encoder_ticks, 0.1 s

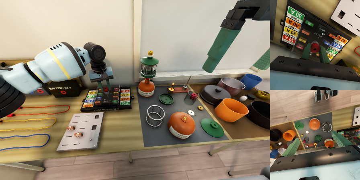R joints 9 135 60 110 -41 98 -124, 365 -231 362, 0 0 -100, 0 100 0, 110. L joints 122 21 -88 70 91 -93 62, 616 130 97, 0 -1 -100, -23 97 -1, 28. Torso joints 363. Base. Camera 212 -7 449, 73 -6 -68, -8 -100 0
2148,3586,2731,3297,1586,3164,632,110,3442,2287,1045,2843,3088,989,2759,28,363,0,0,2048

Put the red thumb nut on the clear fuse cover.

2149,3586,2731,3295,1586,3165,632,110,3440,2290,1044,2849,3085,995,2450,0,362,0,0,2048
